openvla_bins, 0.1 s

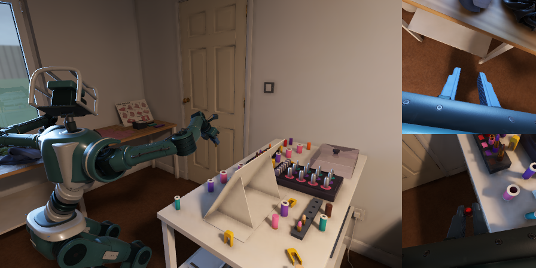R 87 44 1265, 49 60 64, 68 20 -71, 14. L -1023 59 1488, -39 76 52, 54 -27 80, 33. Base. Camera 603, -3 -95 -30

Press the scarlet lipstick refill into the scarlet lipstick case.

128 128 128 128 128 128 17 128 128 128 128 128 128 76 131 127 128
